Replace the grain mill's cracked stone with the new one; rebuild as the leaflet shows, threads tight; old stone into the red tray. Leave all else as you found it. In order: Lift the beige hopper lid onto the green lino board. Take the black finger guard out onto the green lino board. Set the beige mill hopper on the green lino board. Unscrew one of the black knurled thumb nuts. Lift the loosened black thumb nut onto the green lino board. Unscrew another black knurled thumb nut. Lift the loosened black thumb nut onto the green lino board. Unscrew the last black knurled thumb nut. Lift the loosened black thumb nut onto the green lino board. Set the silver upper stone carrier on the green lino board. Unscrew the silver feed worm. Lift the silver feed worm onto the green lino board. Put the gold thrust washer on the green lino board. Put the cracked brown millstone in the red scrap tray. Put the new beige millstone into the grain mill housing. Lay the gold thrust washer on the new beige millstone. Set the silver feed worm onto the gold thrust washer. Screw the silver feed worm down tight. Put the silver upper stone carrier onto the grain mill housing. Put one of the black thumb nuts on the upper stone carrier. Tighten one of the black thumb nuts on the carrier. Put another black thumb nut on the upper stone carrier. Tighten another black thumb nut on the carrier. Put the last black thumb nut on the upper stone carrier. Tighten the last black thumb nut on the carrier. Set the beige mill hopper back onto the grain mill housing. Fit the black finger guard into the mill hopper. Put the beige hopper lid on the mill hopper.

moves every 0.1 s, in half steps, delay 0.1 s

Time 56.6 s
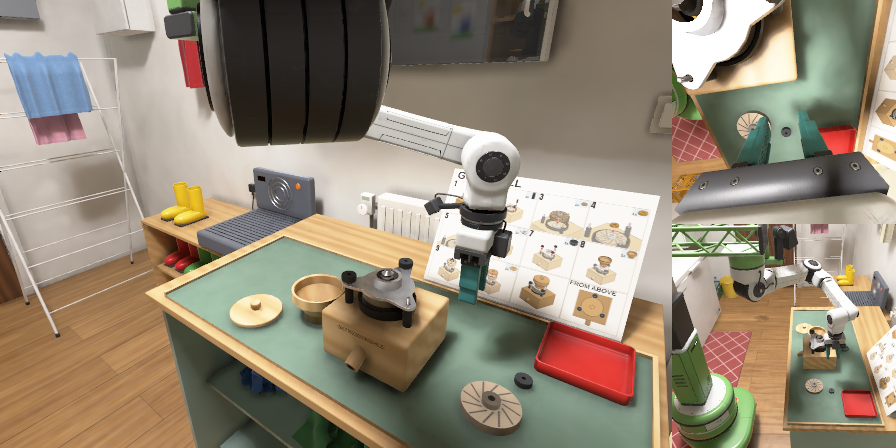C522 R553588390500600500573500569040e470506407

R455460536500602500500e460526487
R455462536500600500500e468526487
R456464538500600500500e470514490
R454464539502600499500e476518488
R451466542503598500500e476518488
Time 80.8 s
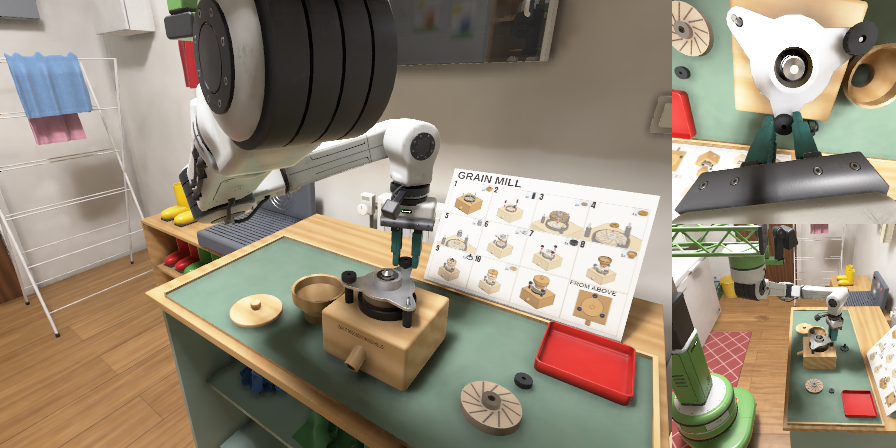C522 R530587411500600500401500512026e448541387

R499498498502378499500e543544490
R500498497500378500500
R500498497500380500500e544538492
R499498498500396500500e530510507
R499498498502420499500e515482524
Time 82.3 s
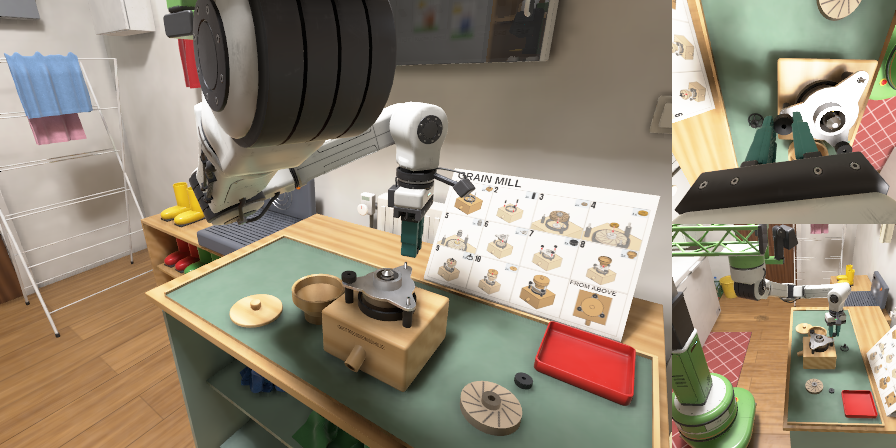C522 R536580410500600500449500414026e453536392

R582550486500590500500e590474547
R585566484500604500500e602498533
R582572483499608498500e602508523
R578578484500608497500e603524510
R574582485500608497500e602528503
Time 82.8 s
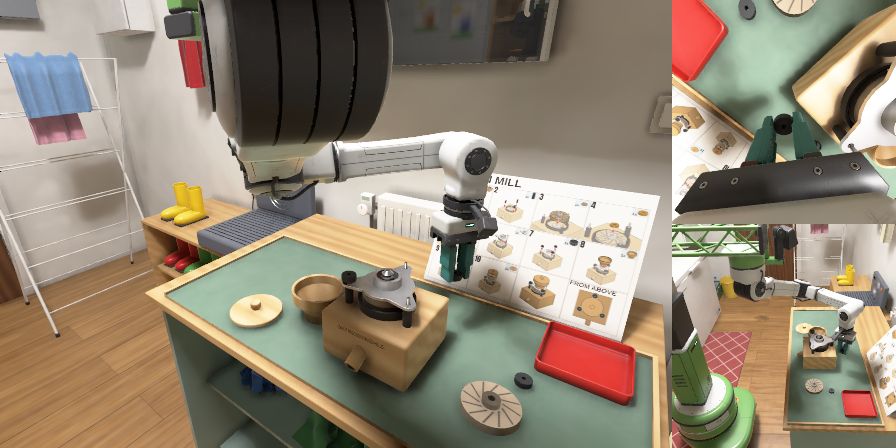C522 R558597406500600500401500487026e472533400

R568586484502608499500e603524500
R560588487502602499500e599522496
R544584489502578499500e586528488
R528574491500548500500e570532483
R512550493500522500500
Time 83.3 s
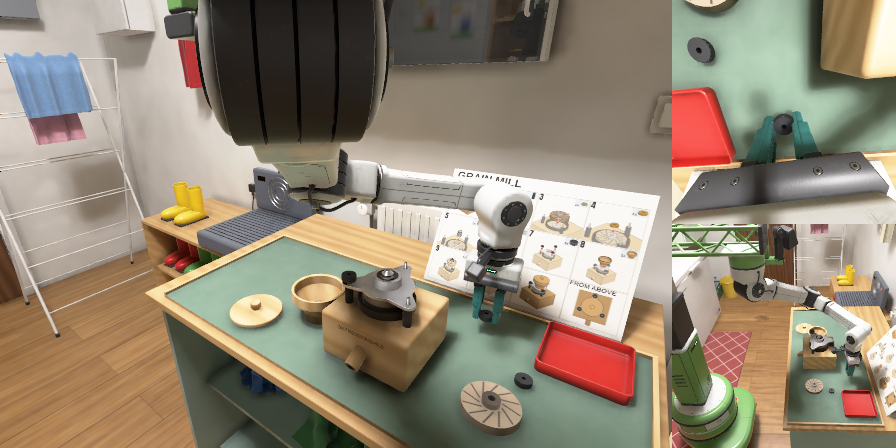C522 R572618404500600500420500559026e488537399

R503528498
R499514498
R499512496
hold
hold
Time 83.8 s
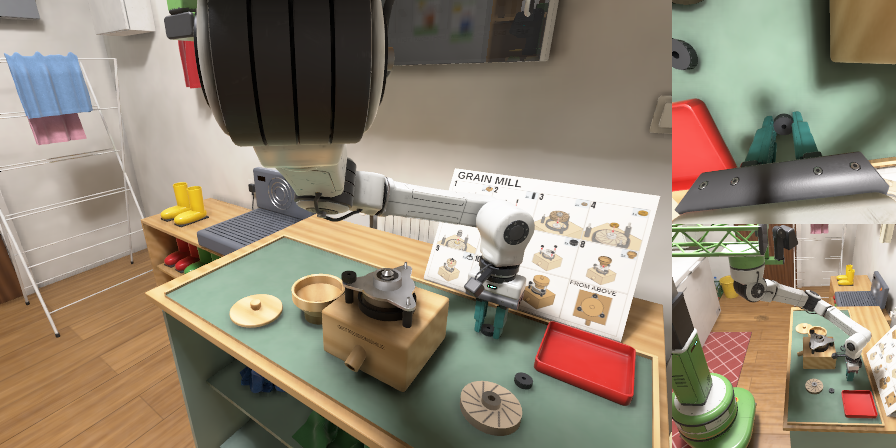C522 R572623403500600500421500562026e490539398

R499502498500500500514
hold
hold
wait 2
R498498497
R498492497
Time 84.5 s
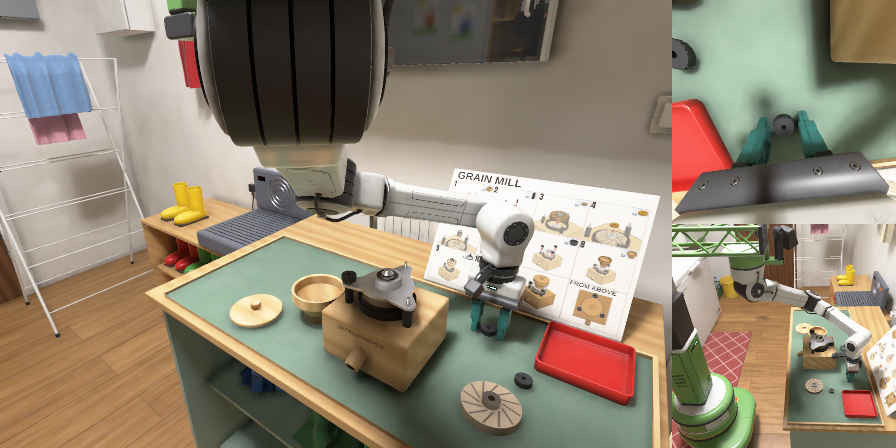C522 R572623404500600500421500562040e490540397

R499470498
R496442498500504500500
R478420497500522500500e498466517
R456414495500546500500e478454521
R442420493500574500500e467450520
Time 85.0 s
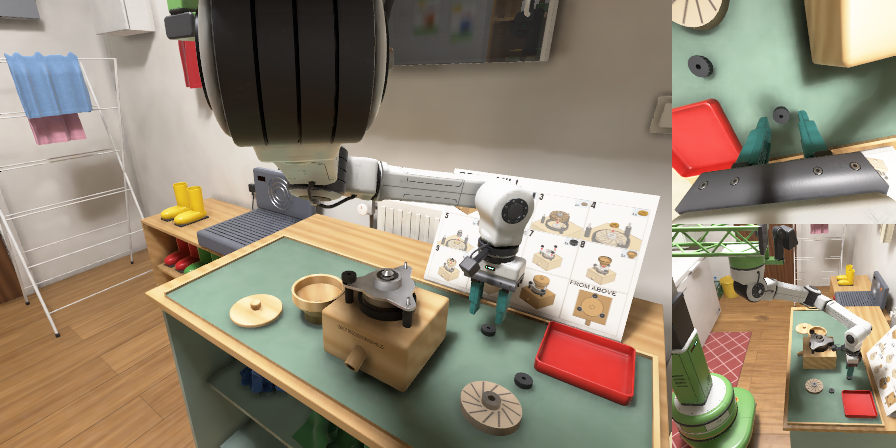C522 R568608403500600500432500574040e483531401

R435430494500596500500e462452516
R430438493500608500500e458454511
R427440492500610500500e456452508
R425444494498610501500e456450505
R425448494498608501500e456452501
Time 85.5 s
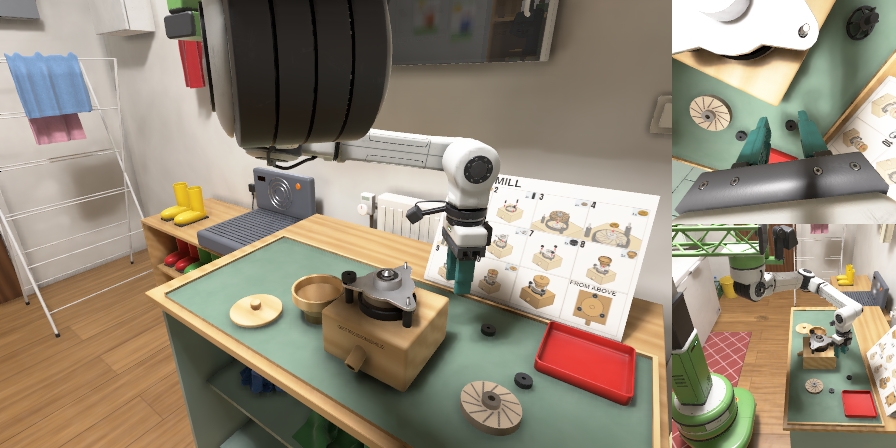C522 R550592402500600500520500598040e465515404

R422448493500608500500e452464493
R421450492500608500500e445490484
R420454493500608500500e444514475
R420456493500608500500e444526469
R420458493500608500500e449520468
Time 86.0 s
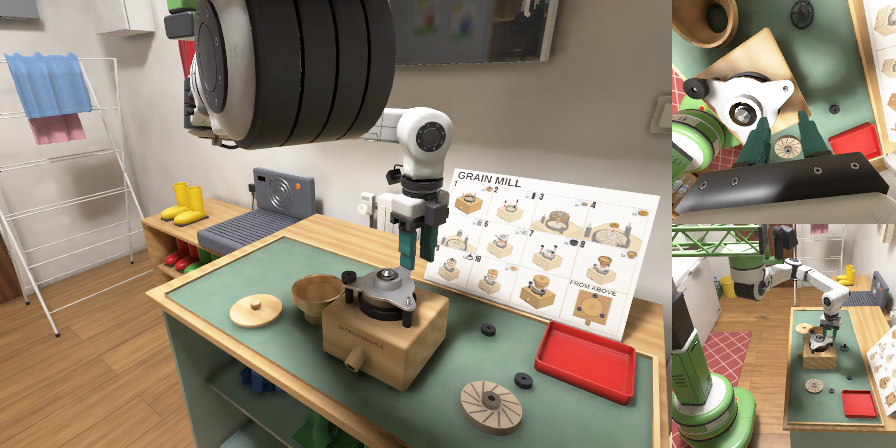C522 R529579401501600500593499538040e443509397

R420462493501606502500e450518467
R417466492501602502500e450502467
R413470490500600500500e452496463
R418488491500578500500e457506462
R430512493500550500500
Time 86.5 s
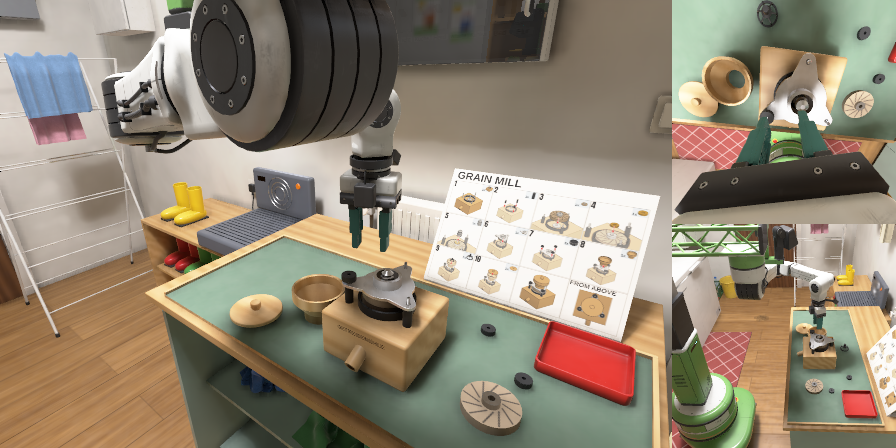C522 R508571399501600500588500453040e422508382

R455526496498526501500
R480526497
R496518498
R499510498
hold
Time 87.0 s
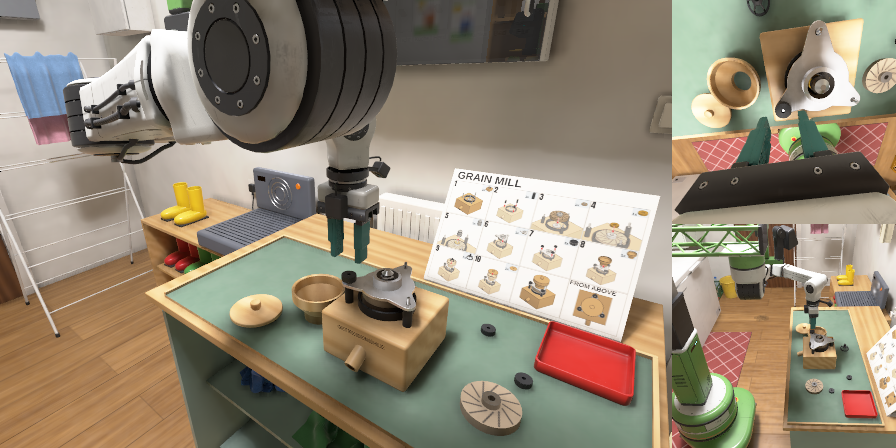C522 R502576399500600500582500443040e418510377

hold
hold
R499520498502500499500
R499540498
R498550497
R497546500
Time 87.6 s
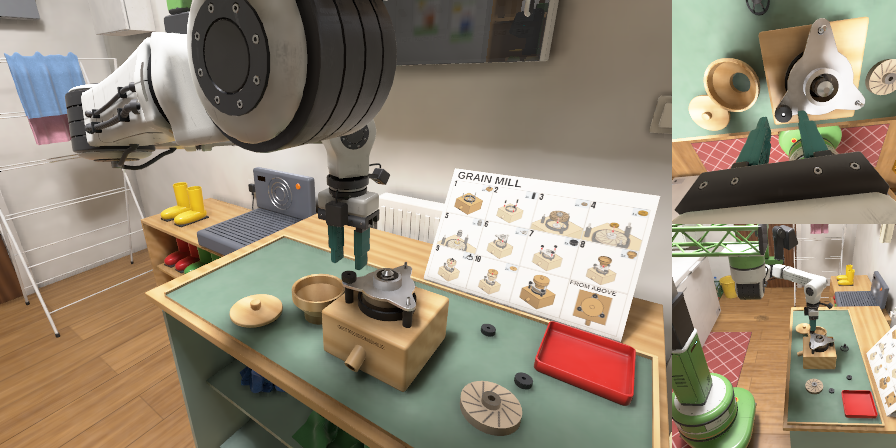C522 R502582399500600500582500443040e418514376

R497532500
R499514498500500500479
hold
hold
hold
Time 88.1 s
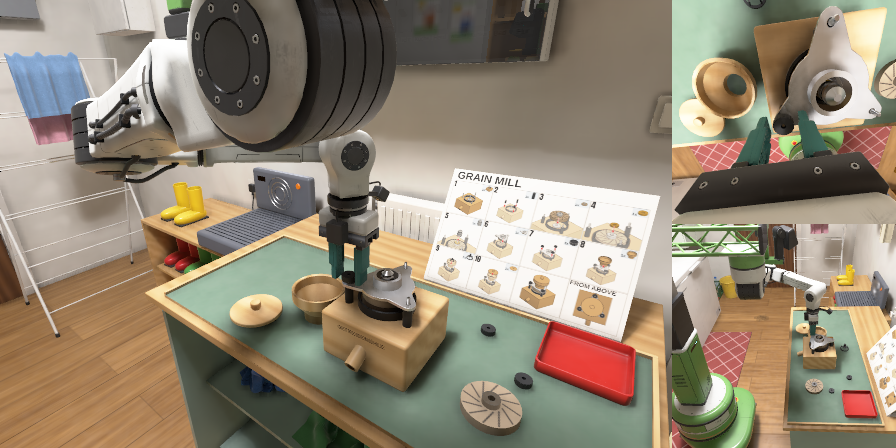C522 R502587399500600500582500443033e419516376

hold
R499500498
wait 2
R499500498502470499490
R499500498502436499500
R499500498500406500500
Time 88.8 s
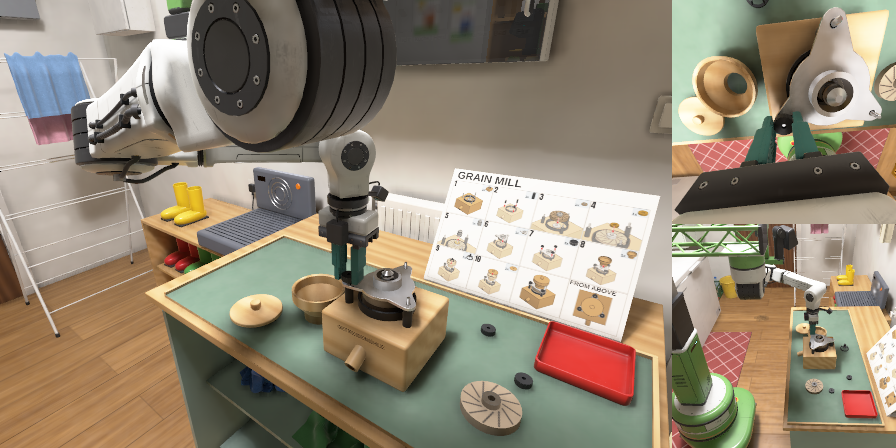C522 R502587399500600500590500456026e419519375

R499500498500388500500
R499500498500380500500
R499500498500378500500
R499500498500378500500
R499500498502378499500
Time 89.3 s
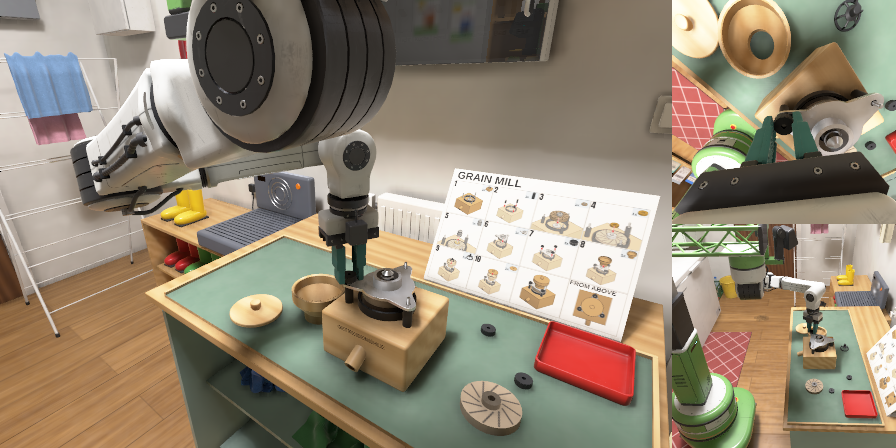C522 R502587399500600500584500554026e420532370

R499500498502378499500
R499500498500378497500
R499500498500378497500
R499500498502378499500
R499500498502378499500
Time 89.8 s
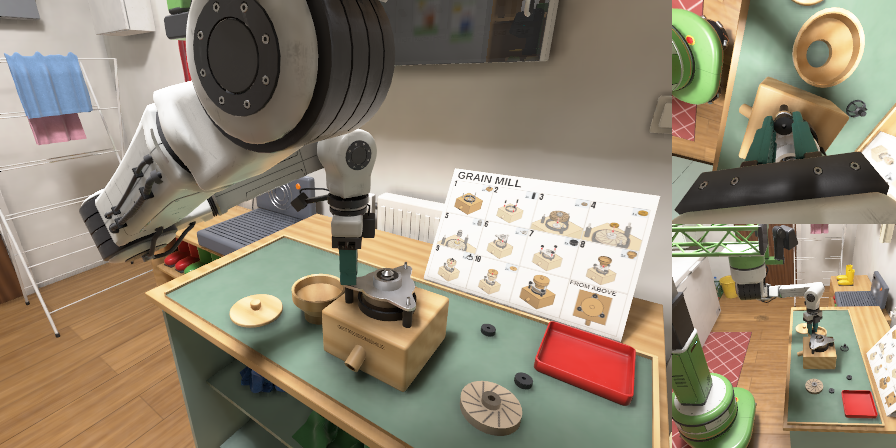C522 R502587399500600500489500599026e426548363

R499500498502378499500
R499500498502378499500e556554495
R499500498502378499500e542532506
R499500498502378499500e528512517
R499500498502378499500e521502524
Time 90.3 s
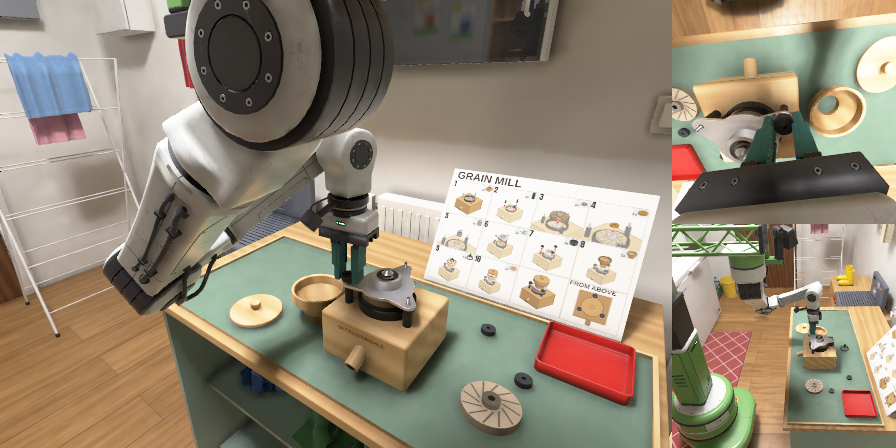C522 R502587399500600500406500534026e433558357

R499500498502378499500e519500526
R499500498502378499500e518500524
R499500498502378499500e518500524
R499500498502380499500e518500524
R499500498500396497500e518500524
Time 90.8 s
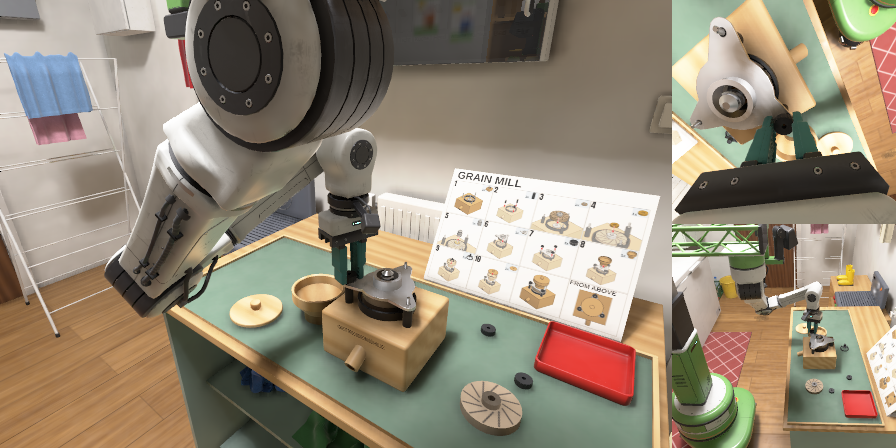C522 R502587399500600500427500431026e433558357

R499500498500418497510e518500524
R499500498502452499500
hold
hold
hold
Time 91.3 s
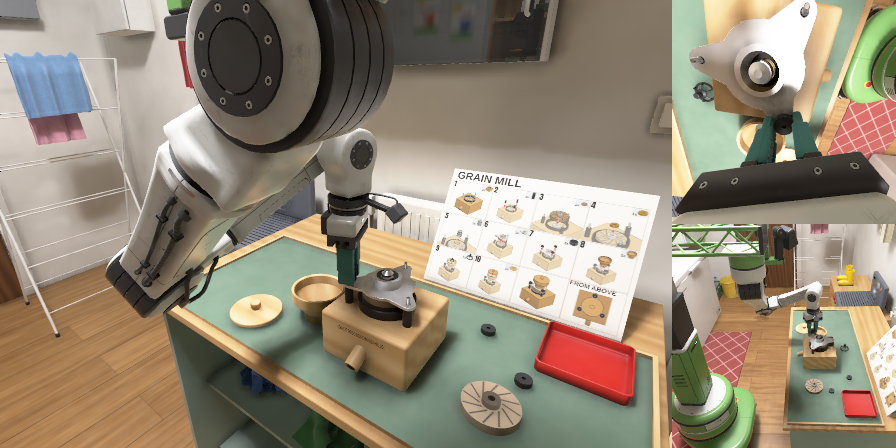C522 R502587399500600500469500405026e433559357

hold
R498500497500506500500e512490529
R498500497500530500500e489454548
R497500500500562500500e469418566
R497500500500592500500e475416566
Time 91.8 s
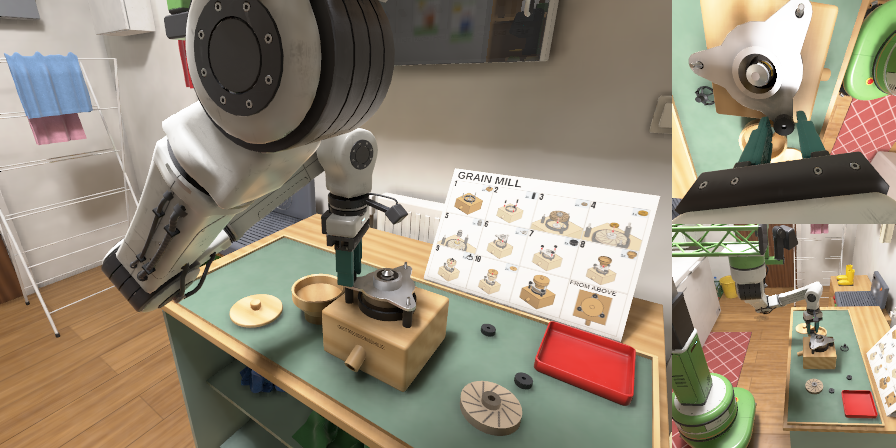C522 R502587399500600500455500411036e427550362

R497500500500612500500
R498500497499620498500e501442554
R498500497499620498500
R499500498500622500500
R499500498500622500500e514450552
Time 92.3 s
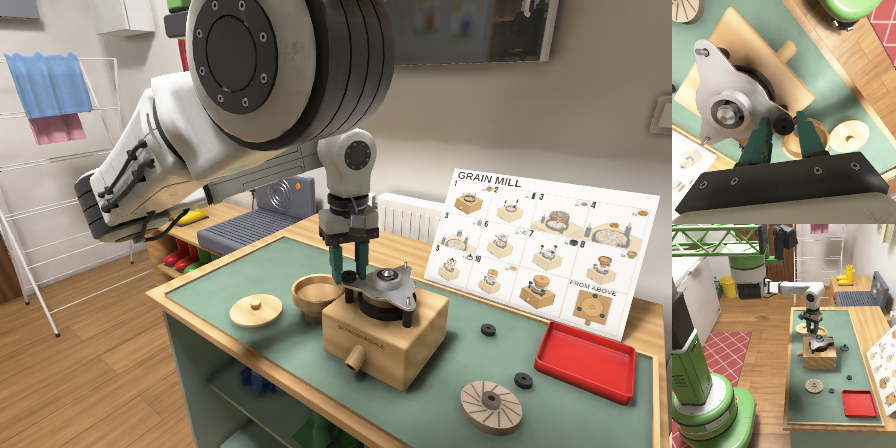C522 R502587399500600500400500492036e420533369

R497500500500622500500
R497500500500620500500
R499500498500618500500e523476540
R499500498500614500500
R498500497500614500500
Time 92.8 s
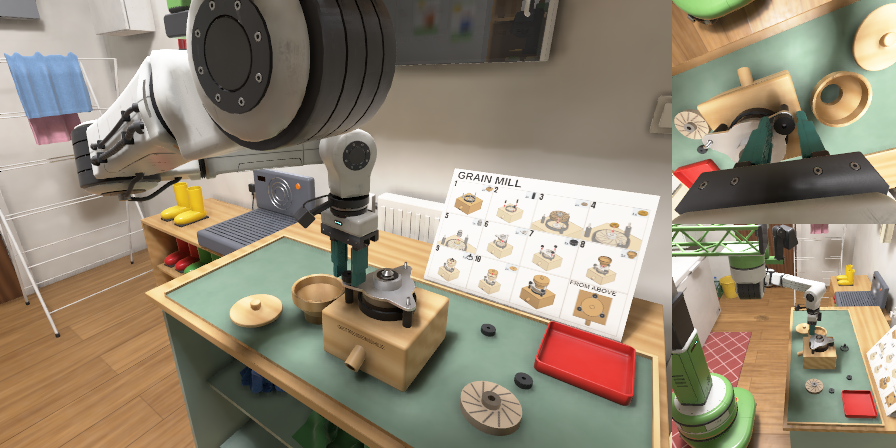C522 R502587399500600500447500585036e419520374

R497500500500618500500
R499500498500622500500
R499500498500622500500
R496500498500622500500
R497500500499620498500
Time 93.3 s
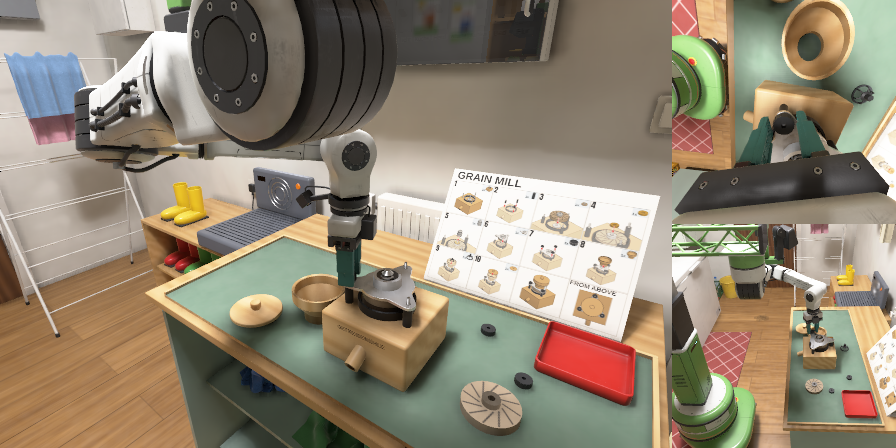C522 R502587399499600500551500586036e420509379

R499500498499618498500e527500530
R499500498502614499500
R498498497502612499500e528506527
R497498500500614500500e529508528
R499500498500606500500e526530521
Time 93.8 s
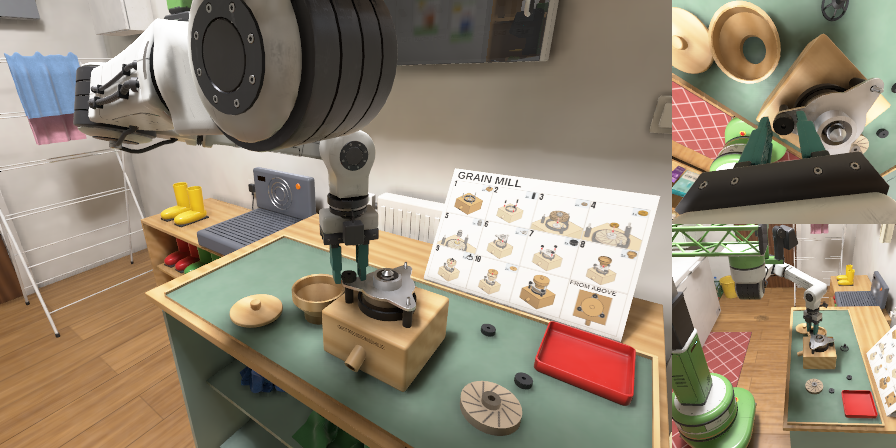C522 R502587399500600500600500498036e420506380

R499500498500592500500
R498500497500564500482
R497500500500530500500
hold
R499502498502500499500
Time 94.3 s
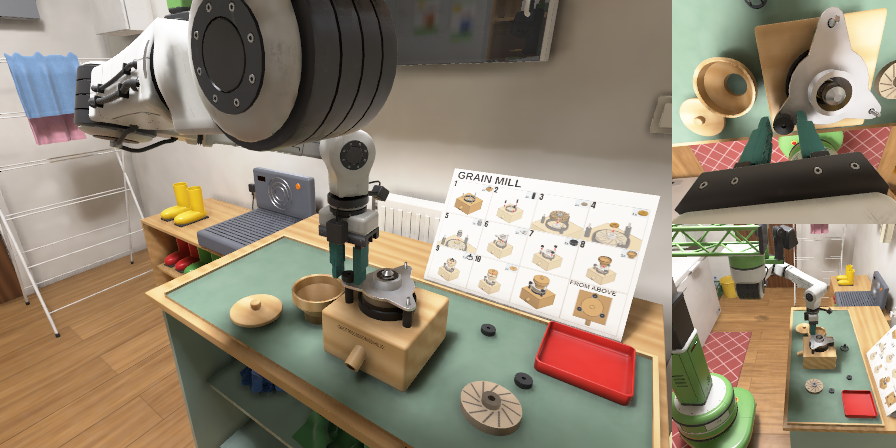C522 R502587399500600500582500443036e420506380

hold
R498500497500500500500
hold
hold
R498500497500484500490
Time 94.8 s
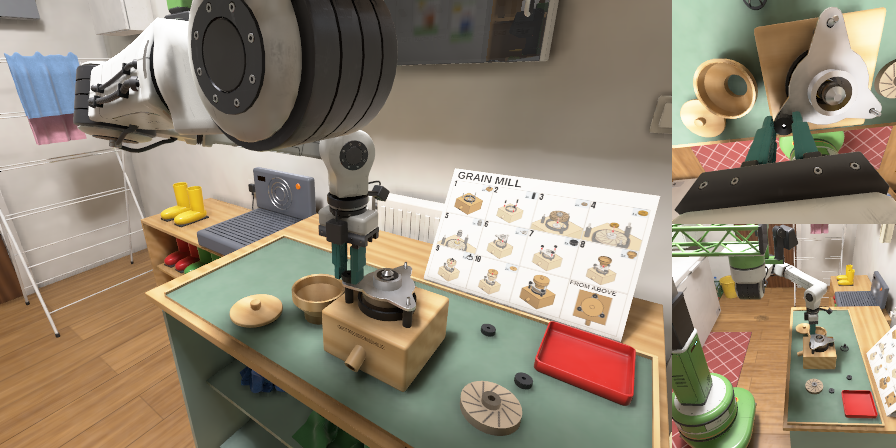C522 R502587399500600500582500443025e420506380

R498500497500454500500
R498500497500422500500
R498500497500396500500
R498500497500382500500
R498500497500378500500
